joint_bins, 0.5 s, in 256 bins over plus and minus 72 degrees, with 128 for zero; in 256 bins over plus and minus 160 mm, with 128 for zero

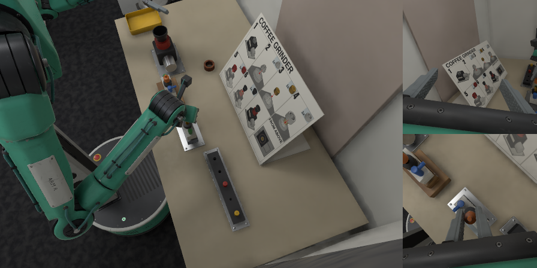R joints -19 20 -3 130 30 -85 153, 378 -234 133, 32 29 -90, 69 -72 1, 20. L joints 5 28 -20 117 -93 41 -73, 525 72 327, 44 -90 -7, -85 -39 -36, 110. Torso joints 905. Base. Camera 231 -695 944, 17 41 -90, 87 -50 -6

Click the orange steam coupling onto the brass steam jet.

127 127 127 127 127 130 127 2 128 128 128 128 128 128 128 255 128 128 128 128
